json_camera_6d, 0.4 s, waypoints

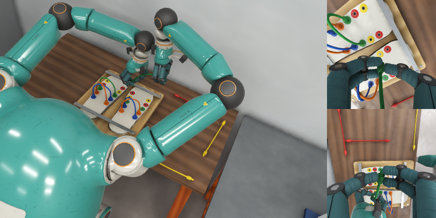R -1 -106 1051, -4 72 70, -39 63 -67, 5, tips 0 -13 129, 12 10 131, -12 9 130. L -128 -109 1191, -27 54 80, 85 -26 46, 2, tips 0 12 128, 12 -7 130, -12 -7 130. Base. Camera 1752, 15 -63 -76
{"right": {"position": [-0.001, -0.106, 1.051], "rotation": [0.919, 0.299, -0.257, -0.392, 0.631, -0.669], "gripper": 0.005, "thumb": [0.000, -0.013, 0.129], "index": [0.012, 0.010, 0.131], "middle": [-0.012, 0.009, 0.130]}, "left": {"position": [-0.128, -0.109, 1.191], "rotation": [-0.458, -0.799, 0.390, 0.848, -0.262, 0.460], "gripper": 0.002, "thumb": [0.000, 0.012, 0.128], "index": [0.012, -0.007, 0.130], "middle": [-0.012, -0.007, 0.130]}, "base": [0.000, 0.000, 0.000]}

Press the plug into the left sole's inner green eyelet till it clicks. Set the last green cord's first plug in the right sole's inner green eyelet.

{"right": {"position": [-0.015, -0.092, 1.063], "rotation": [0.903, 0.346, -0.256, -0.426, 0.631, -0.648], "gripper": 0.000, "thumb": [0.000, -0.008, 0.127], "index": [0.012, 0.005, 0.128], "middle": [-0.012, 0.003, 0.127]}, "left": {"position": [-0.131, -0.099, 1.192], "rotation": [-0.293, -0.799, 0.526, 0.922, -0.089, 0.377], "gripper": 0.000, "thumb": [0.000, 0.007, 0.126], "index": [0.012, -0.001, 0.127], "middle": [-0.012, -0.001, 0.127]}, "base": [0.000, 0.000, 0.000]}
